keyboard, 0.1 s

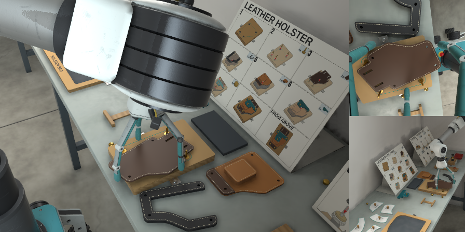R -67 658 621, -5 100 -6, -97 -4 24, 158, tips 0 -86 200, 74 43 200, -74 43 200. Base. Camera 704, 0 64 76, 100 0 0

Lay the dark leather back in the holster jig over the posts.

> f2
